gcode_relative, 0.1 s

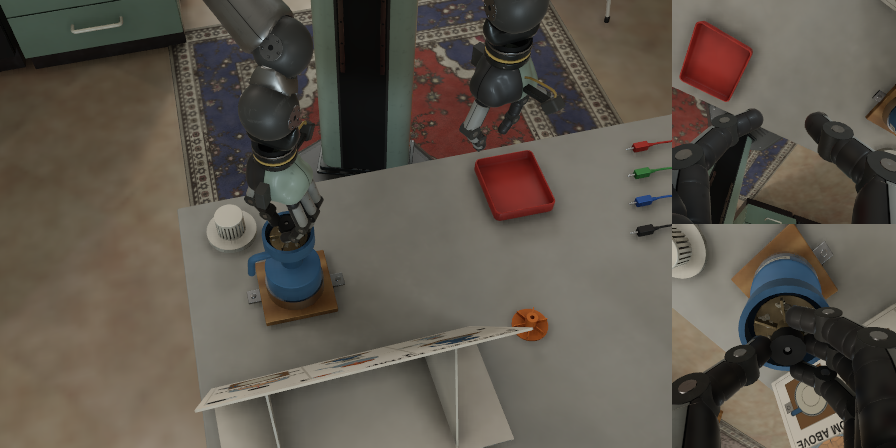R 612 -41 190, 1 0 -100, 26 97 0, 20, tips 0 -17 144, 23 10 144, 0 21 147, -23 11 144. L 486 252 278, 0 0 -100, 71 -70 0, 30, tips 0 25 145, 23 -102 129, 0 -23 147, -23 -102 129. Base. Camera 1291 156 1135, -58 -10 -81, -13 99 -3

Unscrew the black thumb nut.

T1 G91 G1 X0.6 Y-0.2 Z0.1 A-0.2 B0.1 C12.0 S5.1
T2 G91 G1 X0.0 Y0.0 Z0.0 A0.0 B0.0 C0.0 S30.8
